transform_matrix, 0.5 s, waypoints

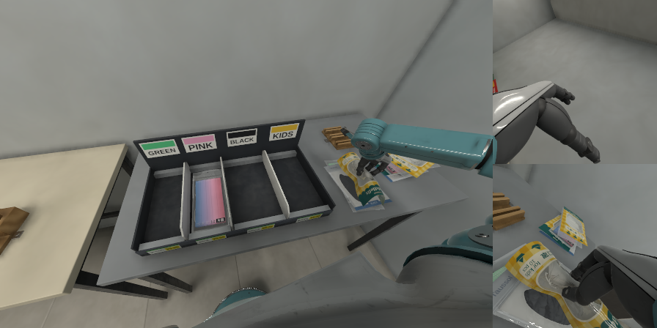R 340 -568 85, 0 -2 -100, -25 -97 2, 8, tips 15 27 124, 21 49 125, 4 51 125. L 207 298 752, 83 -50 24, -45 -86 -24, 96, tips 15 12 123, 21 -106 124, 4 -106 125. Base. Head -20 48. Camera 131 -27 555, 63 -23 -74, -34 -94 0
right matrix: 0.969 -0.245 -0.003 0.340 -0.245 -0.969 -0.023 -0.568 0.003 0.023 -1.000 0.085; gripper: 0.008; thumb: 0.015 0.027 0.124; index: 0.021 0.049 0.125; middle: 0.004 0.051 0.125
left matrix: -0.330 -0.447 0.832 0.207 -0.091 -0.862 -0.499 0.298 0.939 -0.241 0.244 0.752; gripper: 0.096; thumb: 0.015 0.012 0.123; index: 0.021 -0.106 0.124; middle: 0.004 -0.106 0.125
base: 0.000 0.000 0.000
head: -0.349 0.838

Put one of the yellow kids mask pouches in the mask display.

right matrix: 0.971 -0.239 -0.005 0.340 -0.239 -0.971 -0.007 -0.568 -0.003 0.008 -1.000 0.115; gripper: 0.000; thumb: 0.016 0.031 0.124; index: 0.020 0.047 0.125; middle: 0.004 0.050 0.125
left matrix: -0.329 -0.446 0.833 0.207 -0.090 -0.863 -0.497 0.298 0.940 -0.239 0.244 0.752
head: -0.347 0.839
